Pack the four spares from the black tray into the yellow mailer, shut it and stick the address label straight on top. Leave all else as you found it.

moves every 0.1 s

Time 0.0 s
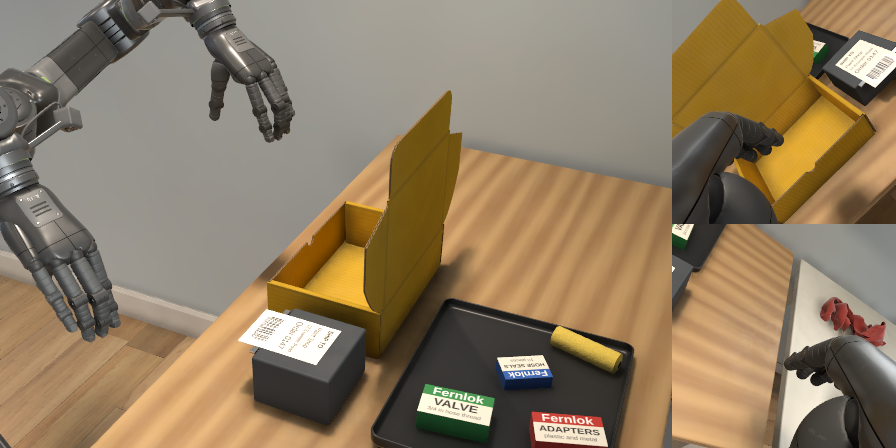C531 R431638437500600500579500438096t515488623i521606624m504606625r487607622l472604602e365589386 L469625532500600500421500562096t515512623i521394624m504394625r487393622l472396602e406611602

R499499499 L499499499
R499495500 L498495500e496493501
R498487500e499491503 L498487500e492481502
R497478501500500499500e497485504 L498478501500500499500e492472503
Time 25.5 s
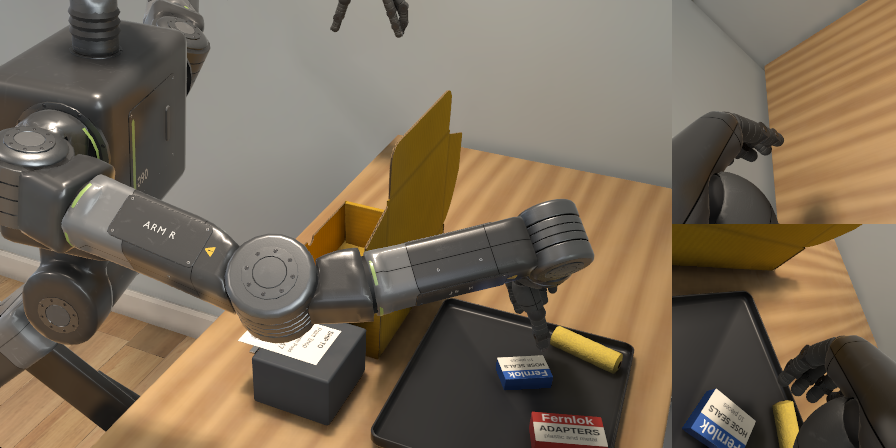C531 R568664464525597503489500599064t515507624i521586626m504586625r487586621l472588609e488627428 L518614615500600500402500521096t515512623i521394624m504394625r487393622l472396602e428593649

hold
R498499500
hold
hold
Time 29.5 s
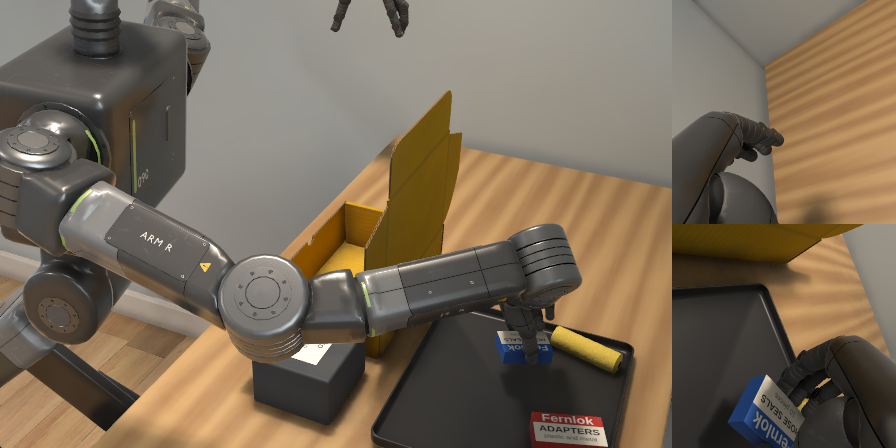C531 R566669463526597503490500600040t516518624i521573626m504573625r488569621l472570609e485632426 L518614615500600500402500521096t515512623i521394624m504394625r487393622l472396602e428593649

R466465486505509507500e477498462
R454480481508513510500e467507455
R448488478508514511500e459512454
R445493477508514511500m501494498e455513457
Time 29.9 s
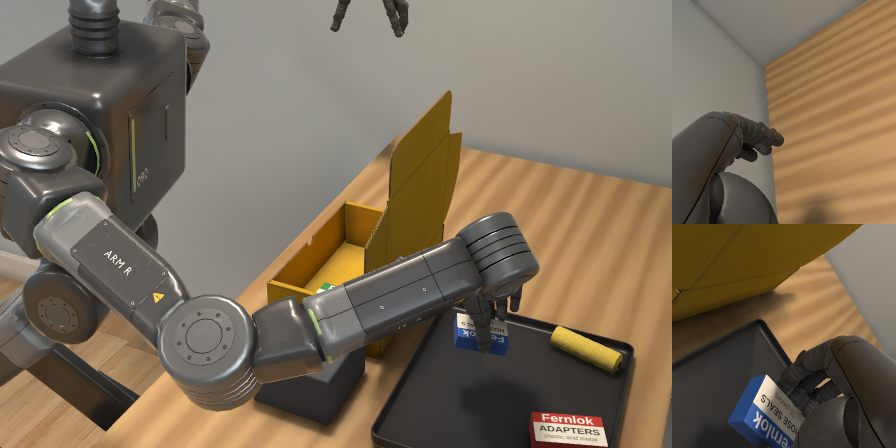C531 R548661456515599508508491599040t516518624i521573626m504573625r488569621l472570609e474634409 L518614614500600500402500521096t515512623i521394624m504394625r487393622l472396602e428593649

R445495477508513511500e452511460
R444495478508513511500e449508463
R444495479508512510500e447503466
R443494479507512509500
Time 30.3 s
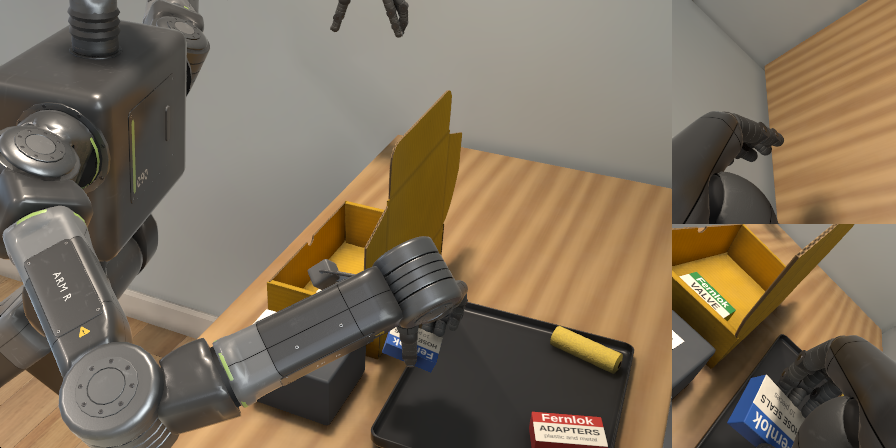C531 R526659447504599516527484595040t516518624i521573626m504573625r488569621l472570609e454637394 L518614615500600500402500521096t515512623i521394624m504394625r487393622l472396602e428593649

R444495481507512509500
R444496486508512510500
R446496492508513511500
R449496504504511507500
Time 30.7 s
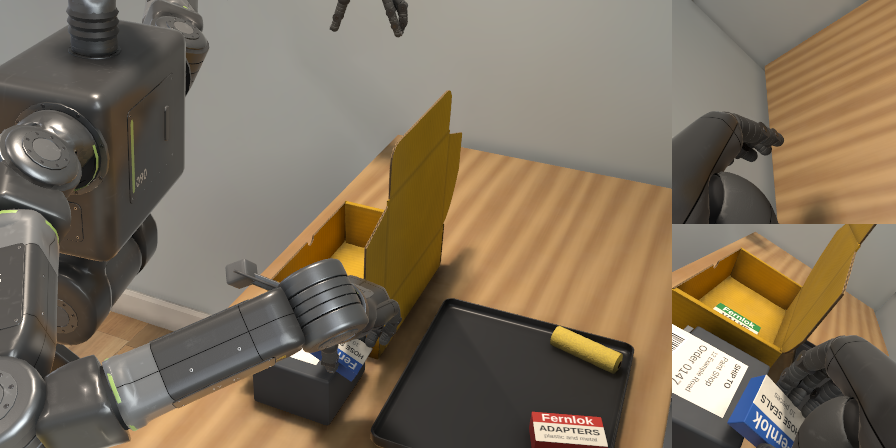C531 R504658443495597525545480587040t516518624i521573626m504573625r488569621l472570609e431633384 L518613614500600500402500521096t515512623i521394624m504394625r487393622l472396602e428593649

R452497520495506499500
R463499537489501492500
R479501551486499490500
R497502559488498490500e539516508
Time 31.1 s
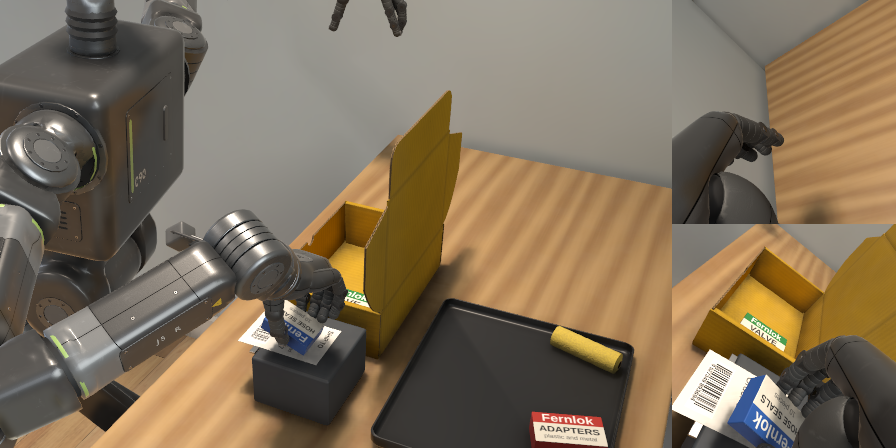C531 R491658458505599511546488588040t516518624i521573626m504573625r488569621l472570609e421628381 L517613615500600500402500521096t515512623i521394624m504394625r487393622l472396602e428593649

R511502560490498491500e561524516
R519502557492499493500
R522502556492500494500
R523502555492500493500
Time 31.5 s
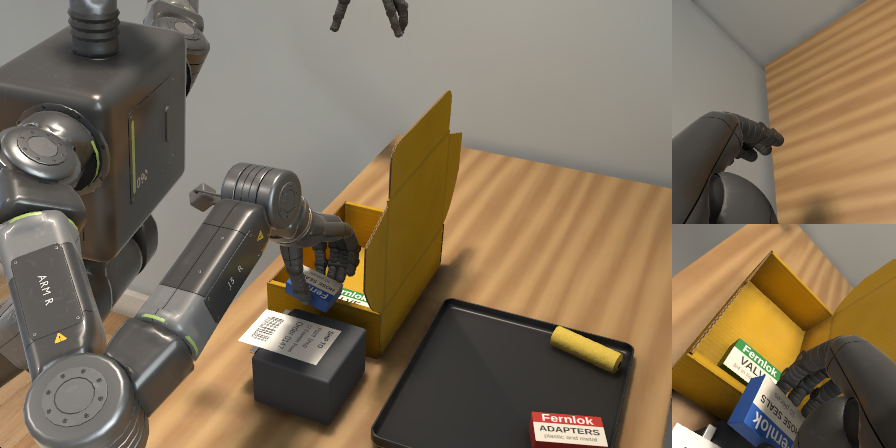C531 R499659480514599499543494590040t516518624i521573626m504573625r488569621l472570609e447637390 L518614615500600500402500521096t515512623i521394624m504394625r487393622l472396602e428593649

R523502553492499493500
R521502547493499493500
R518502538494499494500
R512501525496500496500
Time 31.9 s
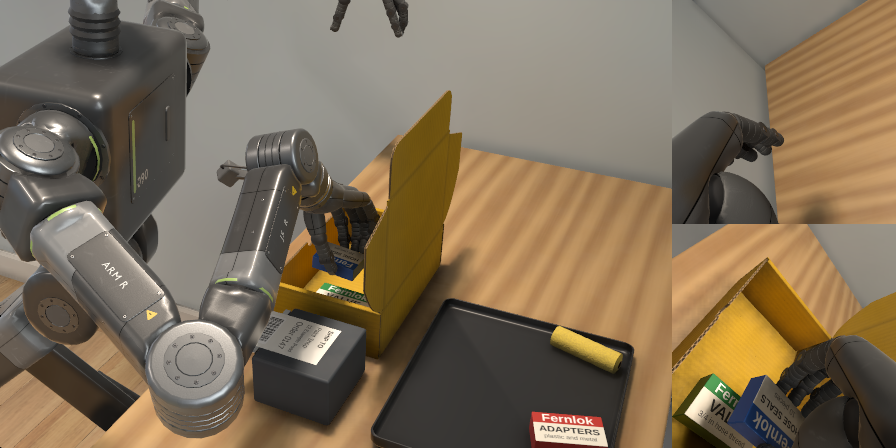C531 R507660498522597490542499591040t516518624i521573626m504573625r488569621l472570609e469641407 L518614615500600500402500521096t515512623i521394624m504394625r487393622l472396602e428593649

R506500512498500498500
hold
hold
hold
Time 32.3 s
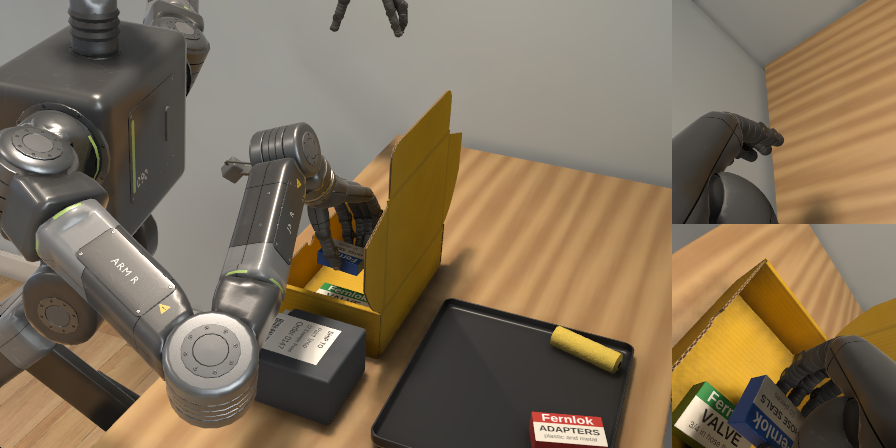C531 R508660499523597489542500591040t516518624i521573626m504573625r488569621l472570609e472641411 L518614615500600500402500521096t515512623i521394624m504394625r487393622l472396602e428593649

Rt501514497r499500500
hold
R500506499
R500518499
